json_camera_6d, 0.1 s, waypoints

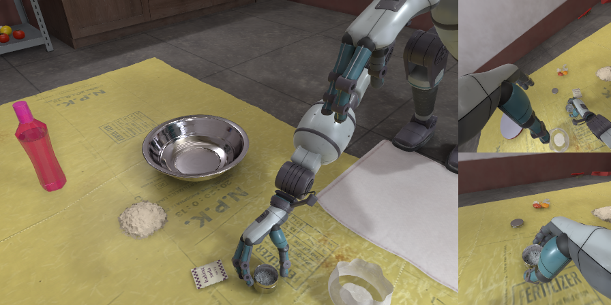R 94 309 849, 13 99 4, -98 14 -18, 71, tips 22 12 154, 30 104 155, 6 103 155. L 214 -101 558, 1 79 61, 73 -42 54, 119, tips 21 14 152, 30 -130 154, 6 -130 154. Camera 802, 0 -79 -61
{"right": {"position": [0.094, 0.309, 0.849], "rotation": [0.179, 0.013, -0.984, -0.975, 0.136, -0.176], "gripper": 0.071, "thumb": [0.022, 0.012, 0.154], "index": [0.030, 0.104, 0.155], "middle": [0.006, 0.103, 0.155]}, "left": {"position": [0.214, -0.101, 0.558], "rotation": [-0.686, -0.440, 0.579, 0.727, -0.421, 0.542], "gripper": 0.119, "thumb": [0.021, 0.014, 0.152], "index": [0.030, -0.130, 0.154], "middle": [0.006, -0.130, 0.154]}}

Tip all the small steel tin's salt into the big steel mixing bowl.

{"right": {"position": [0.094, 0.309, 0.850], "rotation": [0.179, 0.014, -0.984, -0.975, 0.136, -0.175], "gripper": 0.071, "thumb": [0.022, 0.012, 0.153], "index": [0.030, 0.104, 0.155], "middle": [0.006, 0.102, 0.155]}, "left": {"position": [0.214, -0.101, 0.558], "rotation": [-0.686, -0.440, 0.579, 0.727, -0.421, 0.542], "gripper": 0.119, "thumb": [0.021, 0.014, 0.152], "index": [0.030, -0.130, 0.154], "middle": [0.006, -0.130, 0.154]}}
